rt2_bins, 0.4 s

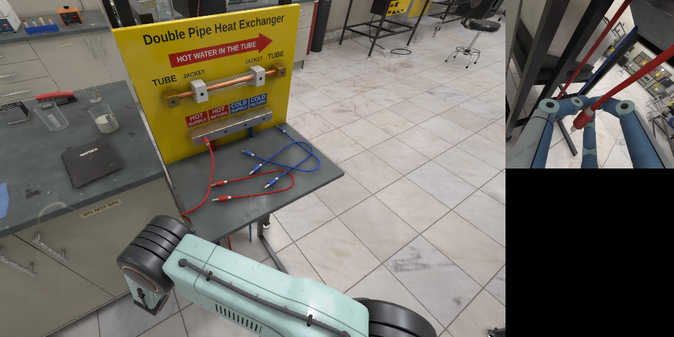R 491 122 711, 60 -79 -16, -78 -62 12, 0, tips 0 -9 143, 4 2 141, -7 3 142. Base. Head -31 46. Camera 44 168 1462, 59 -36 -72, -52 -86 0

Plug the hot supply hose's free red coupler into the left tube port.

0 128 128 128 128 128 128 244 128 111 141 148 140 148 107 139 148 128 128 128 128 128
